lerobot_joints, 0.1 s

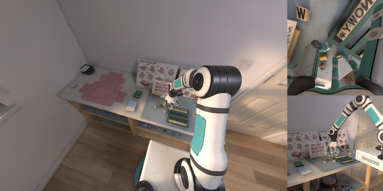R joints -16 36 107 -6 39 -141, 550 122 68, -1 -7 -100, -95 32 -1, 36, tips 0 -26 147, 112 -36 130, 15 21 147, -15 21 147, -113 -36 129. Torso joints 688. Base. Camera 15 210 828, 59 19 -78, 30 -95 0
{"j1.pos": -15.7, "j2.pos": 35.5, "j3.pos": 107.4, "j4.pos": -5.7, "j5.pos": 38.9, "j6.pos": -141.2, "grip.pos": 23, "thumb_x.pos": 0.0, "thumb_y.pos": -25.7, "thumb_z.pos": 146.9, "index_x.pos": 112.3, "index_y.pos": -36.2, "index_z.pos": 129.6, "middle_x.pos": 15.5, "middle_y.pos": 21.2, "middle_z.pos": 147.1, "ring_x.pos": -15.3, "ring_y.pos": 21.4, "ring_z.pos": 146.8, "little_x.pos": -112.6, "little_y.pos": -36.3, "little_z.pos": 129.2, "t1.pos": 687.7, "forward.pos": 0.0, "left.pos": 0.0, "turn_left.pos": 0.0}

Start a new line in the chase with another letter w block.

{"j1.pos": -20.9, "j2.pos": 35.9, "j3.pos": 106.2, "j4.pos": -2.7, "j5.pos": 38.9, "j6.pos": -137.4, "grip.pos": 23, "thumb_x.pos": 0.0, "thumb_y.pos": -25.8, "thumb_z.pos": 146.8, "index_x.pos": 112.3, "index_y.pos": -36.1, "index_z.pos": 129.7, "middle_x.pos": 15.6, "middle_y.pos": 21.2, "middle_z.pos": 147.2, "ring_x.pos": -15.4, "ring_y.pos": 21.5, "ring_z.pos": 146.8, "little_x.pos": -113.0, "little_y.pos": -36.3, "little_z.pos": 128.8, "t1.pos": 687.6, "forward.pos": 0.0, "left.pos": 0.0, "turn_left.pos": 0.0}
